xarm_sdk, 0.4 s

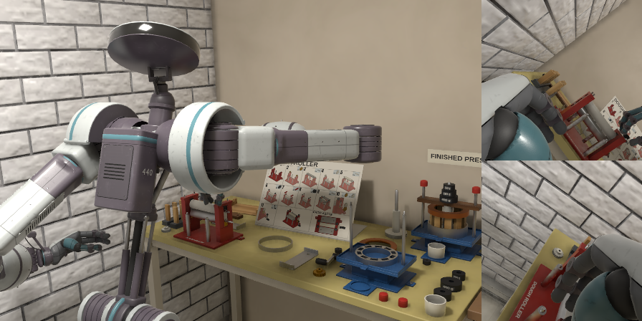R 447 96 179, 0 -1 -100, 18 98 -1, 31, tips 20 31 153, 34 83 154, 9 82 154. L 136 370 82, 46 -89 -4, -89 -46 -3, 60, tips 21 -18 153, 30 -98 155, 6 -98 155. Base. Camera -933 -864 675, 84 51 -20, 51 -86 -5
right.set_servo_cartesian([447.4, 95.9, 179.5, -179.6, 0.3, 169.7])
right.set_gripper_position(224)
right.move_thumb(20.4, 30.6, 153.2)
right.move_index(33.8, 82.7, 154.4)
right.move_middle(9.1, 82.1, 153.8)
left.set_servo_cartesian([135.7, 370.0, 81.8, -142.5, -86.8, -100.3])
left.set_gripper_position(427)
left.move_thumb(21.5, -17.9, 153.4)
left.move_index(29.7, -98.3, 154.8)
left.move_middle(5.9, -98.0, 154.5)
base.move(0.0, 0.0, 0.0)

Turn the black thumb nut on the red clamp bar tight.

right.set_servo_cartesian([482.6, 79.2, 180.5, -179.7, 0.3, 169.6])
right.set_gripper_position(207)
right.move_thumb(22.1, 34.1, 153.4)
right.move_index(33.9, 82.8, 154.5)
right.move_middle(9.0, 83.0, 154.8)
left.set_servo_cartesian([135.3, 369.5, 82.0, -142.2, -86.8, -100.5])
left.move_thumb(21.5, -18.2, 153.4)
left.move_index(29.7, -98.5, 154.8)
left.move_middle(5.9, -97.9, 154.5)
base.move(-0.4, 0.2, 0.0)
